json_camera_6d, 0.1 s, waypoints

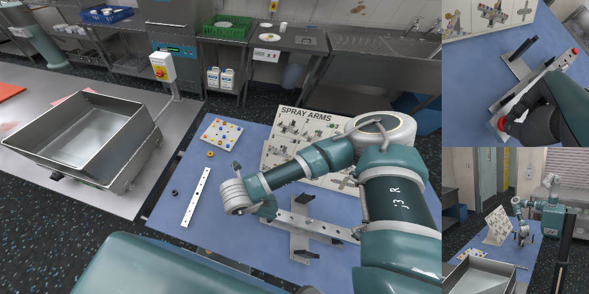R 143 220 543, 2 59 81, 100 -8 3, 0, tips 15 38 125, 17 51 125, 6 44 68, -10 40 61, -21 40 55. Base. Head 18 54. Camera 648, 0 -59 -81
{"arm": {"position": [0.143, 0.220, 0.543], "rotation": [-0.084, -0.806, 0.586, 0.996, -0.080, 0.032], "gripper": 0.000, "thumb": [0.015, 0.038, 0.125], "index": [0.017, 0.051, 0.125], "middle": [0.006, 0.044, 0.068], "ring": [-0.010, 0.040, 0.061], "little": [-0.021, 0.040, 0.055]}, "base": [0.000, 0.000, 0.000], "head": [0.306, 0.937]}

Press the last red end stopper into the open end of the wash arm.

{"arm": {"position": [0.143, 0.228, 0.551], "rotation": [-0.095, -0.806, 0.584, 0.995, -0.084, 0.046], "gripper": 0.000, "thumb": [0.016, 0.047, 0.122], "index": [0.018, 0.044, 0.123], "middle": [0.006, 0.044, 0.067], "ring": [-0.010, 0.041, 0.061], "little": [-0.021, 0.040, 0.054]}, "base": [0.000, 0.000, 0.000], "head": [0.306, 0.937]}
